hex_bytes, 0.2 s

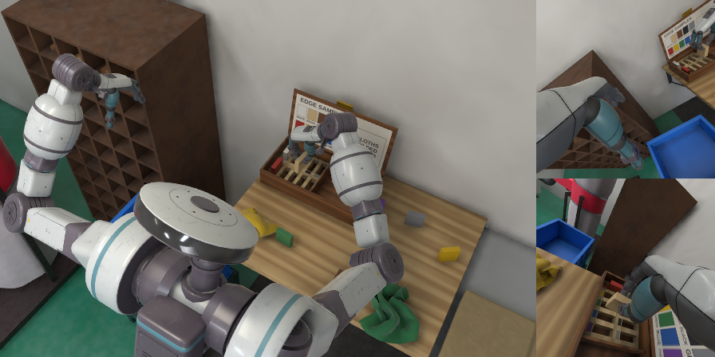R 108 1356 1233, -2 100 4, -77 -4 64, 13, tips 21 41 153, 30 74 155, 6 74 154. L -460 1132 1231, 0 100 0, -52 0 -85, 119, tips 21 14 152, 30 -130 154, 6 -130 154. Base. Camera 1524, 0 77 64, 100 1 0

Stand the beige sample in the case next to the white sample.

67A9698367F37F0718FEC800800800800800800800800800800800800800800800000800800800800800800800800800800800800
